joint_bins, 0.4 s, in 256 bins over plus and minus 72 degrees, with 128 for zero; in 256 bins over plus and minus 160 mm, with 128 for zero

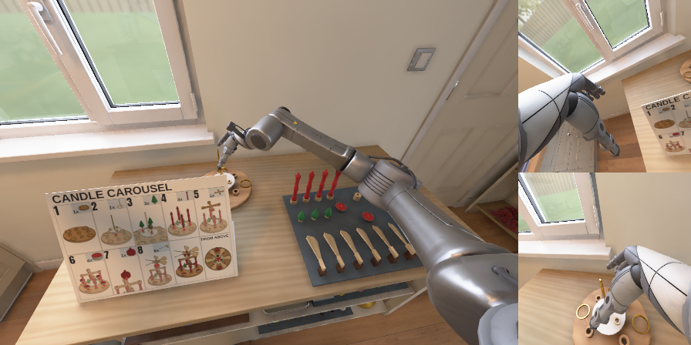R joints 60 35 -44 83 -127 51 -111, 736 34 969, 7 67 -74, 100 -6 4, 74, tips 9 -10 133, 17 112 134, 6 47 80, -11 43 71. L joints 62 123 -37 130 100 -70 51, 455 482 1227, 0 -1 -100, -97 -26 0, 104, tips 9 10 133, 25 -112 135, 6 -113 135, -11 -113 131. Torso joints 682. Base. Camera 138 -12 1389, 74 -12 -66, -16 -99 0

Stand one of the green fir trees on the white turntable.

130 128 130 129 129 132 128 139 129 138 128 127 116 129 128 128 128 128 128 128 128 128 128 128 128 128 128 255 128 128 128 128 128 128 128 128 128 128 128 128 128 128 128 128
